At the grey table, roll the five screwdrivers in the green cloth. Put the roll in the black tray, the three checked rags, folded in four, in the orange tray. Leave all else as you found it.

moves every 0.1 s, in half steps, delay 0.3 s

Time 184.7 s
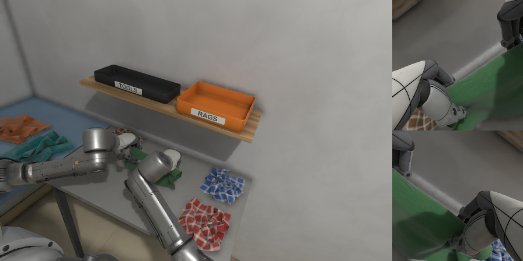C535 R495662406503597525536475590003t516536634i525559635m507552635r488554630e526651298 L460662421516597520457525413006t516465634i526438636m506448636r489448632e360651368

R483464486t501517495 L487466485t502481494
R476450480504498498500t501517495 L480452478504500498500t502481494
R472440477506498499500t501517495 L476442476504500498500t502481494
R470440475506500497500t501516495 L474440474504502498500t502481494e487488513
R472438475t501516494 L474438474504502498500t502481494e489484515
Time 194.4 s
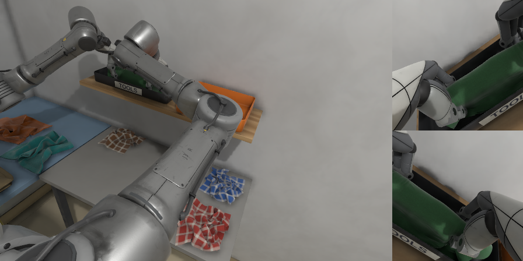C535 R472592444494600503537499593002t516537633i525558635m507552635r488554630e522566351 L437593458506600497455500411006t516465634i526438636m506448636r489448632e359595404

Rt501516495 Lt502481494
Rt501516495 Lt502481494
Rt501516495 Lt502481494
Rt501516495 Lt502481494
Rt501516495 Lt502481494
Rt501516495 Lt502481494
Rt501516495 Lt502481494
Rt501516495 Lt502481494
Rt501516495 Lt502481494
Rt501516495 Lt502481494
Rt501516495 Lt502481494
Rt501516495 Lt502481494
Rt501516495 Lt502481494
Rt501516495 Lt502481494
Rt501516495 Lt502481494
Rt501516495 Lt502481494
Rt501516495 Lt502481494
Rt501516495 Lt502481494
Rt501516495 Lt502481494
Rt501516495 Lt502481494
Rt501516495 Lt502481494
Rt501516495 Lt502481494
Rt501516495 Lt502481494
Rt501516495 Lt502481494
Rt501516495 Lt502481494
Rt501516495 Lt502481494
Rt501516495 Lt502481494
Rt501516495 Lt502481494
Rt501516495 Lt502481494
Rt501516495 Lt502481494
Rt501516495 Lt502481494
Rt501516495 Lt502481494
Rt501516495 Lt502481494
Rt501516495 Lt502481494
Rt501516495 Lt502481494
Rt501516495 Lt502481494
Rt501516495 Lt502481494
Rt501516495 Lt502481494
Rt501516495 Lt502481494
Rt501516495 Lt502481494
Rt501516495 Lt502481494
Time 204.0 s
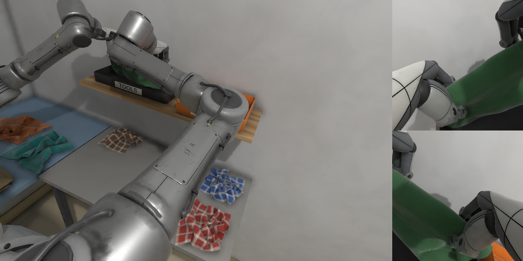C535 R475574450506595532535468588002t516537633i525558635m507552635r488554630e524560349 L439575464518595526457531415006t516465634i526438636m506448636r489448632e357591404

R510466519521500492500t501516495 L510466519521500492500t502481494
R512474521521500492500t501516495 L512474521521500492500t502481494
R512484523521500494500t501516495 L514484523521502492500t502481494
R514492527519500494500t501516495 L514492527519502492500t502481494i497514495
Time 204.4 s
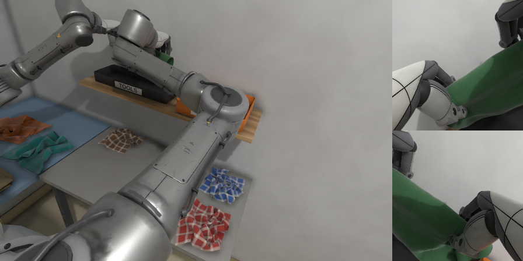C535 R477567455512589545532454583002t516537633i525558635m507552635r488554630e523559349 L442567470523589539459545421006t516465634i526438636m506448636r489448632e358591404

R514498527519500492500t501516495 L514498527519500492500t502481494
R514500527519498492500t501516495 L514500527519500492500t502481494
R512506523517498493500t501516495e498520504 L514504523517500493500t502481494
R511512517512500495500t501516495e496518504 L511512517512500495500t502481494
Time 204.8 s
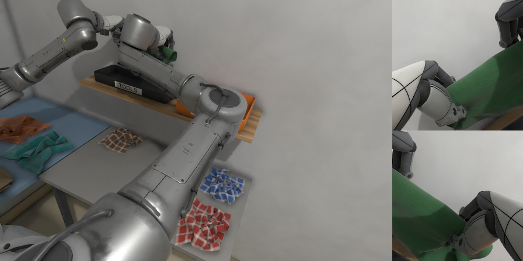C535 R480564462517580557529440575002t516537633i525558635m507552635r488554630e523562350 L445564477529581552463559429006t516465634i526438636m506448636r489448632e359595404

R507524509508500497500t501516495e496520504 L507524507508500497500t502481494
R504536502t501516495 L504536500t502481494
R502538498t501516495 L502538500t502481494
R500542496t501516495 L502542498t502481494
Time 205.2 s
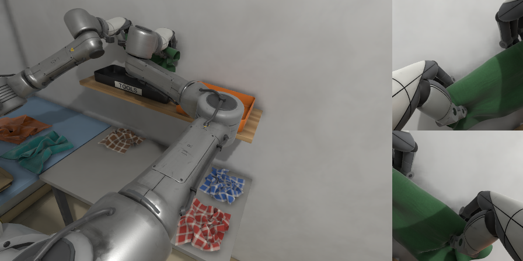C535 R482566467520574564527433570002t516537633i525558635m507552635r488554630e523565350 L447566481532575558465566434006t516465634i526439636m506448636r489448632e360600402

R500534498t501516495 L502534496t502481494
R502528498t501516495 L502526496t502481494
R500514496t501516495 L502512496t502481494
Rt501516495 L500504496t502481494
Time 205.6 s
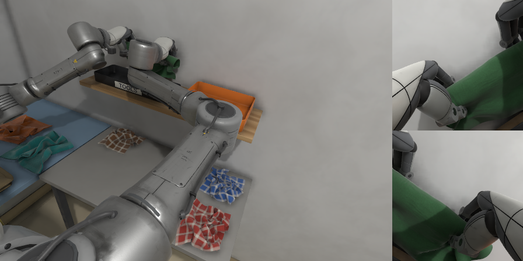C535 R482574468520574565526433569002t516537633i525558635m507551635r488554630e523571350 L447574482532574559465567434006t516465634i526439636m506448636r489448632e359606400

Rt501516495 Lt502481494
Rt501516495 Lt502481494
Rt501516495 Lt502481494
Rt501516495 Lt502481494
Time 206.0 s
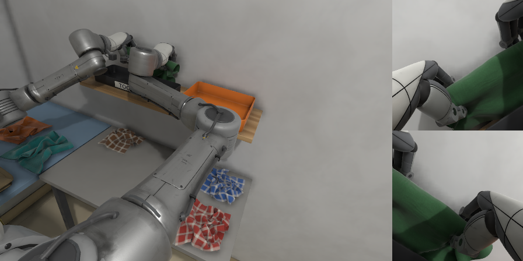C535 R482577468520574565526433569002t516537633i525558635m507552635r488554630e523573350 L447577482532574559465567434006t516465634i526439636m506448636r489448632e359608400

Rt501516495 Lt502481494
Rt501516495 Lt502481494
Rt501516495 Lt502481494
Rt501516495 Lt502481494
Rt501516495 Lt502481494
Rt501516495 Lt502481494
Rt501516495 Lt502481494
Rt501516495 Lt502481494
Rt501516495 Lt502481494
Rt501516495 Lt502481494
Rt501516495 Lt502481494
Rt501516495 Lt502481494
Rt501516495 Lt502481494
Rt501516495 Lt502481494
Rt501516495 Lt502481494
Rt501516495 Lt502481494
Rt501516495 Lt502481494
Rt501516495 Lt502481494
Rt501516495 Lt502481494
Rt501516495 Lt502481494
Rt501516495 Lt502481494
Rt501516495 Lt502481494
Rt501516495 Lt502481494
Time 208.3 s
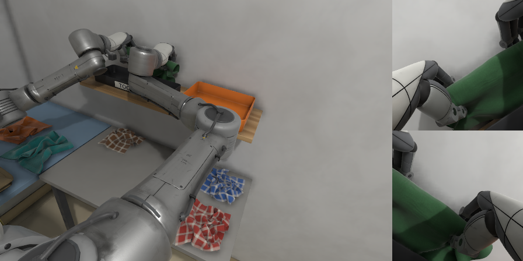C535 R482577468520574565526433569002t516537633i525558635m507552635r488554630e523573350 L447577482532574559465567434006t516465634i526439636m506448636r489448632e359608400

Rt501516495 Lt502481494
Rt501516495 Lt502481494
Rt501516495 Lt502481494
Rt501516495 Lt502481494
Rt501516495 Lt502481494
Rt501516495 Lt502481494
Rt501516495 Lt502481494
Rt501516495 Lt502481494
Rt501516495 Lt502481494
Rt501516495 Lt502481494
Rt501516495 Lt502481494
Rt501516495 Lt502481494
Rt501516495 Lt502481494
Rt501516495 Lt502481494
Rt501516495 Lt502481494
Rt501516495 Lt502481494
Rt501516495 Lt502481494
Rt501516495 Lt502481494
Rt501516495 Lt502481494
Rt501516495 Lt502481494
Rt501516495 Lt502481494
Rt501516495 Lt502481494
Rt501516495 Lt502481494
Rt501516495 Lt502481494
Rt501516495 Lt502481494
Rt501516495 Lt502481494
Rt501516495 Lt502481494
Rt501516495 Lt502481494
Rt501516495 Lt502481494
Rt501516495 Lt502481494
R501500492t501516495 L501500492t502481494
R499506488498500502500t501516495 L499506488498500502500t502481494
R496512482494500503500t501516495 L496512480494500503500t502481494
R492516475492500503500t501516495 L492514475492502503500t502481494
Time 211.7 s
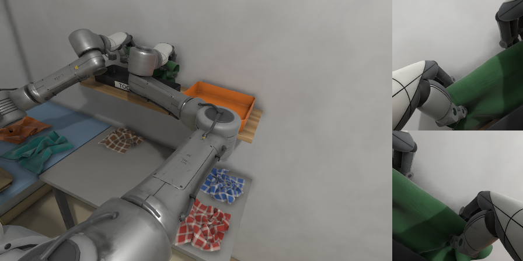C535 R482577467520574565526433569002t516537633i525558635m507552635r488554630e523573350 L447577482532574559465567434006t516465634i526439636m506448636r489448632e359608400

R490516471490500503500t501516495e504498498 L490516471490502505500t502481494
R488516471488500505500t501516495 L491516469488500505500t502481494
R489512469483500507500t501516495 L491514467481500506500t502481494e490484503
R489510467479500508500t501516495 L489510467479500510500t502481494
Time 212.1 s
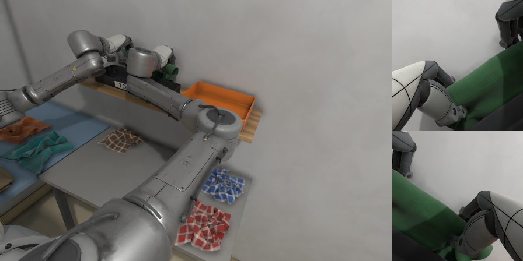C535 R481581464518577561528436572002t516537633i525558635m507552635r488554630e525573350 L445581479531577556464564432006t516465634i526439636m506448636r489448632e357609399

R489508467477500510500t501516495 L489508467477502510500t502482494
R490510471477500510500t501516495 L491512469477502510500t502482495
R492512475477498508500t501514495 L494510475479502510500t502482495
R492514479479498508500t501513496 L496508480479500510500t502483495
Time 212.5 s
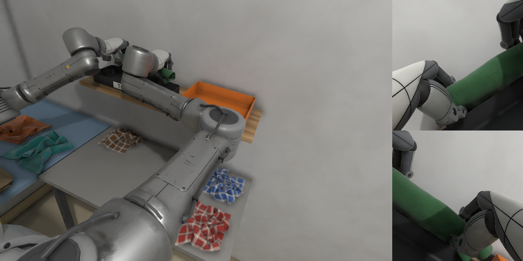C535 R478583458514585551531447579001t517538633i525559635m507552635r488554630e525571349 L443583472526585546461553424005t516464634i526438637m506448636r489448632e354605400

R492516479479500508500t501513496 L496510482479500510500t502483494
R492518481479500508500t501512497 L496514482479500508500t502483494i497516494
R491522483477500508500t500511497 L496518482479500508500t501483494
R493526483477500508500t500510497 L496520482479500510500t501484495m500508496
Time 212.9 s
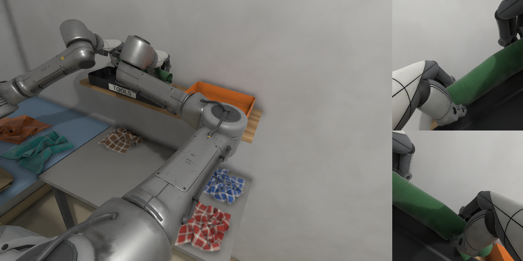C535 R476584453508592539534461586000t517541632i526561636m508554636r488554630e525569349 L441585467521592533458539418004t516463634i526437637m506447636r489448632e354601401

R493530485477500508500t500510497e490496505 L497524484479502510500t501489497i498514496m500507497
R493534487477498506500t500509497 L497528486477502510500t500495499i498511497m500506498
R493538487477498506500t500508498 L499532488477500510500t500496499
R491540487477498508500t500506499 L499536488477500510500t500496499m499507497
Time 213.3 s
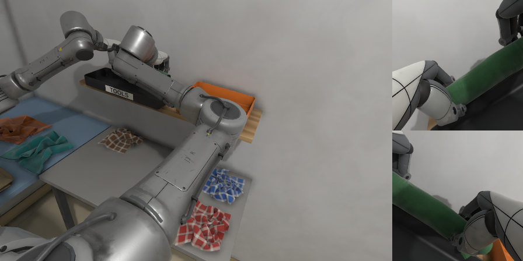C535 R475585449502597526536475590000t518544631i526563636m508556637r488555630e524566350 L439586463516597520457525413004t517461633i526436637m507446637r489448632e356597403

R493540489479500506500t499506499 L499538490481502508500t500496499
R493540491484500505500t499506499 L499540492485502507500t500496500r500503498
Rt500509497 L500532498490500505500t501492499r500504498
Rt500511497 L500508496t501488497i499508497m500503498
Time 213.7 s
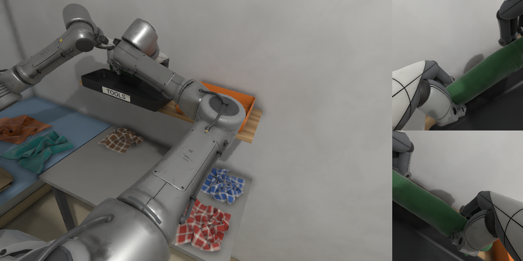C535 R473587445496599512537490592000t518545630i526565637m508557637r488555630e522566351 L438587460510599506456510411005t517461633i526434638m507444638r489446633e358594404

Rt500511496 Lt502486497i499506498r500501499
Rt501512496 L501500494502500498500t502485496i499507497m500503498
Rt501512496 Lt502484495r500502499
Rt501512496 Lt502483495i498508497r500502499
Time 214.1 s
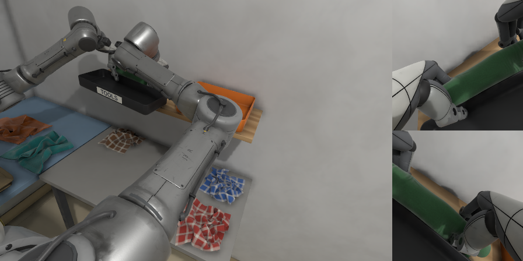C535 R473592445495600506537496593000t517540633i525560636m507554637r488555630e522567351 L438592459507600500455503411005t516467635i525443635m506450635r489448631e359595404

Rt501512496 Lt502482495i498509497m499504498
R502498500500498500500t501512496 L502500502502498500500t502481495
R503498506t501512496 L503502508t502480494i498510497m500505498
R507498515502498500500t501512496 L507502515504498498500t502479493i498510496
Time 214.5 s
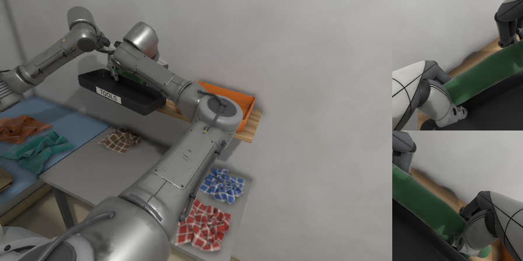C535 R473592445495600507537495593000t517540633i525559635m507554636r488555630e522567351 L437592459508600500455503411004t516466635i524443635m507449635r489447631e358595404

R510500521504498498500t501512496 L510502519504498498500t502478493
R514500523504498498500t501512496 L512502523504496498500t502478493
R514500525504496498500t501513496 L512502523504496498500t502478493m499504497
R514498525504496498500t501513496 L512502523506496497500t502478493
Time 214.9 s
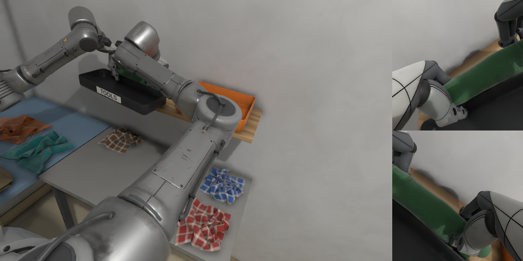C535 R473592447495600507536495593000t517540633i525559635m507553636r488555630e521567351 L438592461508600501456504411004t516467635i524444635m507450635r489447631e360594404

R512498523t501513496 L512502523t502478493
R512498523504498498500t501513496 L512500523506496499500t502478493
R512500523504496498500t501513496 L512502523506496499500t502478494
R512500523506496499500t501513496 L512502523506496497500t502478494
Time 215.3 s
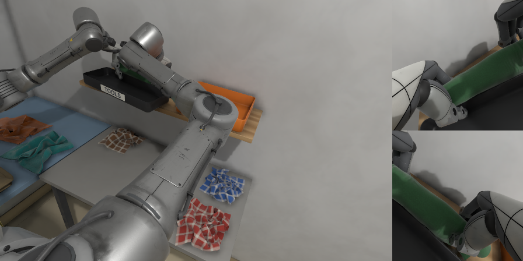C535 R476592453496599509534493594000t517540633i525559635m507553636r488555630e519566352 L440592466509600503458507410004t516467635i524444635m507450635r489447631e362594404

R512498523t501513496 L512500523t502478493
R512498525504498498500t501513496e483494507 L512502523506496499500t502478493
R512498525504496498500t501513496 L512502523506496499500t502478493
R510498519t501513496 L510502519t502478493
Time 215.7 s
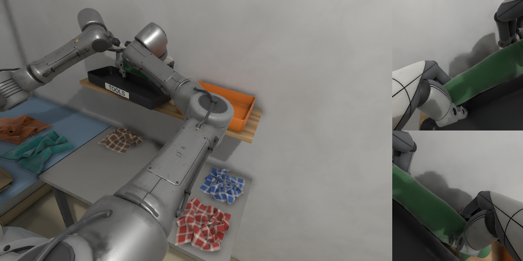C535 R478592458497599512532490594000t517540633i525559635m507553636r488555630e516567353 L442592471509599506459509409004t516467635i524444635m507450635r488446632e365593405

R509500513504498500500t501513496 L509502515504498498500t502478493
R505498506t501513496 L505502508t502478493
R502498502t501513496 L504502504504498498500t502478493
Rt501513496 Lt502478493
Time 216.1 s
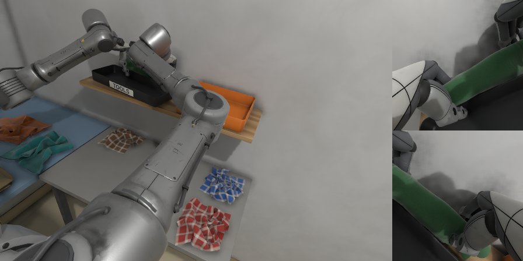C535 R480592464497599513530488595000t517540633i525559635m507553636r488555630e514566354 L444592475510599507461511409004t516467635i524444635m507449635r488446632e368591405

Rt501513495 L500502500t502478493
Rt501513495 Lt501487496i500502499m500501500r500501500
Rt501513496 Lt499508500i500501500m500501500r500501500
Rt501513496 Li500501500m500501500r500501500
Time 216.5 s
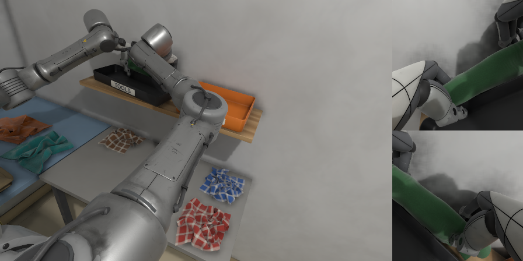C535 R481592465497599514530487595000t517539633i525559635m507553636r488555630e514566354 L445592476510599509461512408004t516467635i524444635m507449635r488446632e368591405

Rt501513496 Lt498510500m500500499
Rt501513496 Lt499508500
Rt501513496 Lt500501500r500499500
Rt501513496 Lt501496500
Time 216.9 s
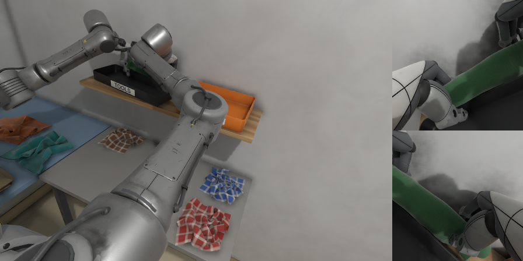C535 R481592465497599514530487595000t517539633i525559635m507553636r488555630e514566354 L445592477510599509462512408011t515473635i525444636m507450635r488446632e368592405

Rt501513496
Rt501513496
Rt501513496 Lt500498500
Rt501513496
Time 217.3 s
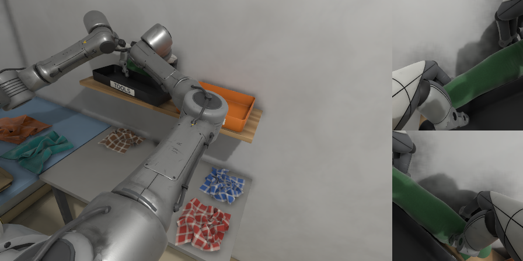C535 R481592465497599514530487595000t517539633i525559635m507553636r488555630e514566354 L445592476510599509462513408013t514475635i525444636m507449634r488446632e367592405

Rt501513496 Lt500499500
Rt501513496
Rt501513496 Lt500500501
Rt501513496 Lt500501501
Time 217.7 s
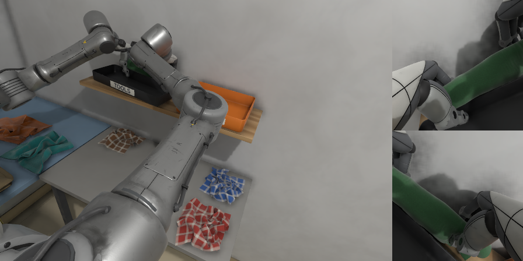C535 R481592465497599514530487595000t517539633i525559635m507553636r488555630e514566354 L445592477510599509462513408012t514474635i525444636m507449634r488445632e367592405

R502496496t501513496 L502496496t500501501
R502492496t501513496 L502492496t500501500
R500486496t501513496 L502486498t500499499
R500480496t501513496 L502480498t500498499
R500476496t501513496 L500474496
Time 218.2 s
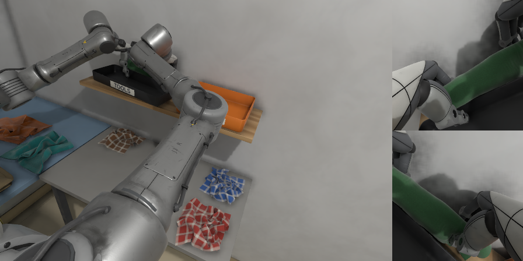C535 R481592465497599514530487595000t517539633i525558635m507553636r488555630e514566354 L445592477510599509462513408013t514476636i525444636m507449634r488445632e368592405

R501472494500502500500t501513496 L500472496500502500500t501497499
R501472494t501513496 L500470498t501497499
R501472494t501513496 L502470498500502500500
R503476494t501513496 L502474496
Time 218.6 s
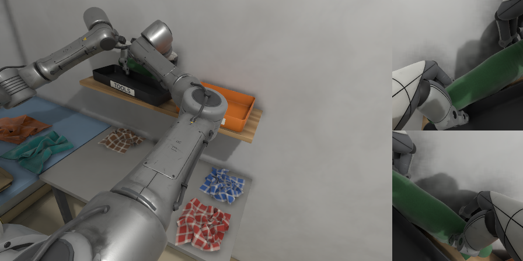C535 R481588465497599514530487595000t517539633i525558635m507553636r488555630e513563355 L445588477510599509462513409012t514475635i525444636m507449634r488445632e368589405

R503480494t501513496 L502480496
R502488496500502500500t501513496 L500488496
R500494496t501513496
Rt501513496
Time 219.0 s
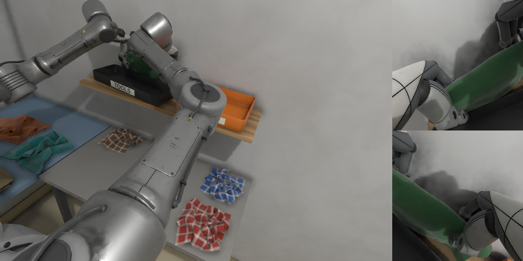C535 R481583465497599514531487594000t517539633i525558635m507553636r488555630e512561355 L445583477511599509460513409010t515473634i525444636m507449634r488445632e370586406

Rt501513496
Rt501513496
Rt501513496
Rt501513496
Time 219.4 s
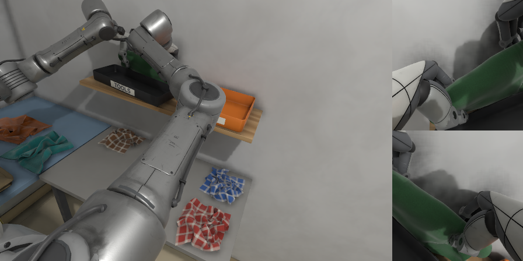C535 R481582465498599514532487594000t517539633i525558635m507553636r488555630e512560355 L445583477511599509461513409010t515473634i525444636m507449634r488445632e370585406

R501496494t501513496
Rt501513496
Rt501513496
Rt501513496
Rt501513496
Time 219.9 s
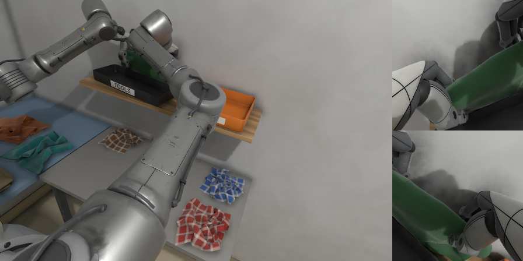C535 R481582465498599514532487594000t517539633i525558635m507553636r488555630e512560355 L445583477511599509461513409010t515473634i525444636m507449634r488445632e370585406

Rt501513496
R501498494502500500500t501513496 L502496496502502500500t501493500i500503500m499500501r500503499
R499496490506502499500t501513496 L502494496504504498500t502491500i500505499
R499492488510506495500t501513496 L502492496508506497500t501491500
R497490484515510493500t501513496 L502490496515510493500t501491500
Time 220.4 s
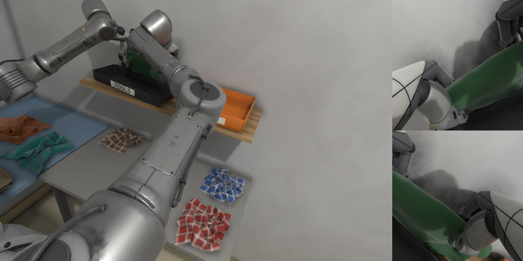C535 R481582465498599514532487594000t517539633i525558635m507553636r488555630e512560355 L445583477511599509460513409010t515473634i525444636m507449634r488446632e370585406

R496488482517512491500t501514496 L502488496519514492500t501491500
R494488479519514492500t501514496 L502486498519514490500t501492498i499503499m500502499
R494488479519514492500t501514495 L502486498519514492500t502485495i498508497m500503498
R494488481517512491500t501514495e506504497 L504488498519514492500t502479493i497512496m500505498
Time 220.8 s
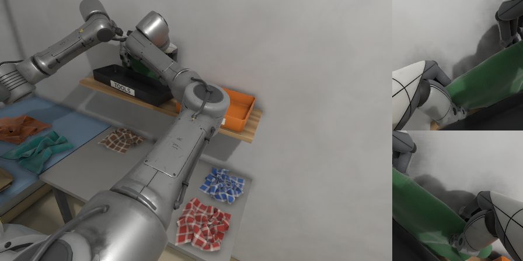C535 R480581463502597522536479591000t517539633i525558635m507553636r488554630e515562354 L445581477514598516456521413002t516466635i525446636m506449635r488448631e366589405

R496490482517512491500t501514495e500500500 L504490496517514491500t502480493m500505497
R494490479515510493500t501514496 L501490492515512493500t502481494e482514496
R492494477510508495500t501514496 L497494486510508495500t502481494e480510496
R490494477t501514496 L494492481506504497500t502481494e482510494
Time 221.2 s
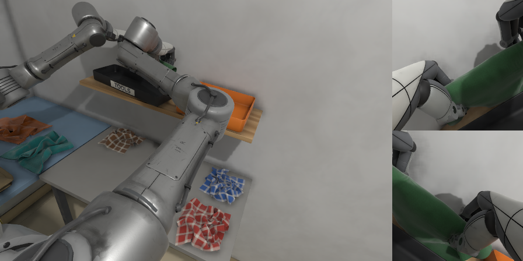C535 R479579460511593534543465583001t517539633i525558635m507553636r488555630e518563353 L446579478523594527449535421000t516462634i525447635m507450635r488448631e361593404

R490498475t501514496 L490500477t502481494m499505498
R490498477500500500500t501514495 L490498475t502481494
R490498477t501514495 L490498475t502481494
R490500475500500498500t501514495 L490498477502500500500t502481494
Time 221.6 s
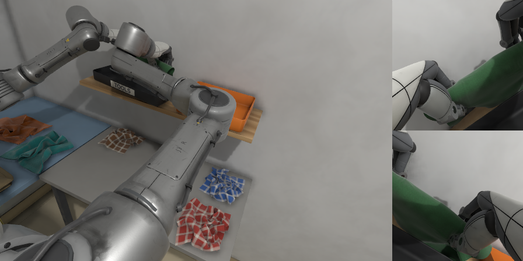C535 R478578457515591540546458578001t517538633i525558635m507553636r488555630e519563352 L445578476527591532447542426000t516462634i526447635m507450635r488448631e357595403

R490498477t501514496 L490498477t502481494
R492498481t501514496 L492496481t502481494
R495496486t501514496 L495498486t502481494
Rt501514495 L499498490t502481494
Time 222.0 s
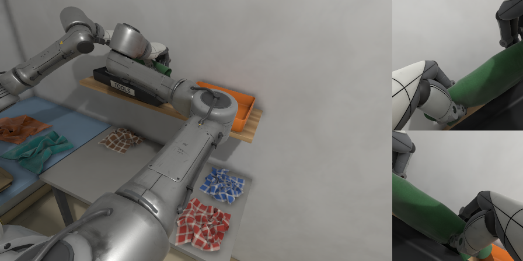C535 R475578452516590540545457578000t517538633i525558635m507552636r488555630e520564352 L443578472528590532447542426000t516462635i525447635m507450635r488448631e354597402

Rt501515495 Lt502481494
Rt501514495 Lt502481494
R500498496t501514496 Lt502481494
Rt501514496 Lt502481494
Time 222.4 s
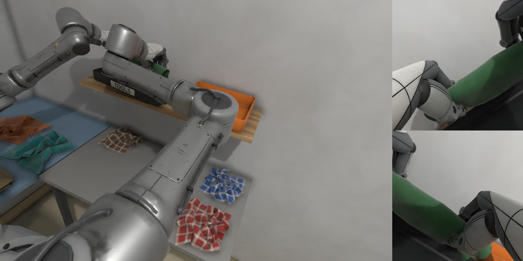C535 R474578451516590540545457578000t517538633i525558635m507552636r488555630e520564352 L441578470528590533448543426000t516462635i525447635m507450635r488448631e353598402

Rt501514496 Lt502481494
R500498496t501515495 Lt502481494
Rt501515495 Lt502481494
R500498498t501515495 Lt502481494
Rt501514495 Lt502481494
Rt501514495 Lt502481494
Rt501514495 Lt502481494
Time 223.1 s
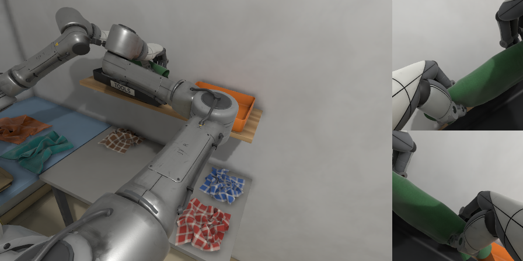C535 R474578451516590540545458578000t517538633i525558635m507552636r488555630e520564352 L441578470527591532447542426000t516462635i525447635m507450635r488448631e353598402

Rt501514496 Lt502481494
Rt501515496 Lt502481494
Rt501515496 Lt502481494
Rt501515495 Lt502481494
